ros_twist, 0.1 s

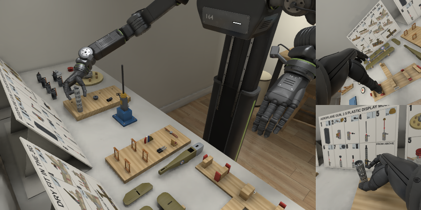R 567 -351 892, 16 73 -66, 98 -21 0, 31, tips 13 9 105, 13 69 105, 6 36 62, -8 33 55, -17 33 50. L 395 327 1076, 0 0 -100, -100 0 0, 81, tips 13 10 103, 18 -89 104, 3 -90 105, -11 -90 102, -24 -88 86. Base. Camera 883 454 1384, -59 -60 -54, -73 68 4

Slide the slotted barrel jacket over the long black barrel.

right_twist: {linear: {x: 0.002, y: 0.014, z: -0.004}, angular: {x: 0.00, y: 0.00, z: 0.00}}
right_gripper: {position: 0.031}
right_thumb: {thumb_x: 0.000, thumb_y: 0.000, thumb_z: 0.000}
right_index: {index_x: 0.000, index_y: 0.000, index_z: 0.000}
right_middle: {middle_x: 0.000, middle_y: 0.000, middle_z: 0.000}
right_ring: {ring_x: 0.000, ring_y: 0.000, ring_z: 0.000}
right_little: {little_x: 0.000, little_y: 0.000, little_z: 0.000}
left_twist: {linear: {x: -0.003, y: 0.000, z: 0.001}, angular: {x: 0.00, y: 0.00, z: 0.00}}
left_gripper: {position: 0.081}
left_thumb: {thumb_x: 0.000, thumb_y: 0.000, thumb_z: 0.000}
left_index: {index_x: 0.000, index_y: 0.000, index_z: 0.000}
left_middle: {middle_x: 0.000, middle_y: 0.000, middle_z: 0.000}
left_ring: {ring_x: 0.000, ring_y: 0.000, ring_z: 0.000}
left_little: {little_x: 0.000, little_y: 0.000, little_z: 0.000}
cmd_vel: {linear: {x: 0.000, y: 0.000}, angular: {z: 0.00}}
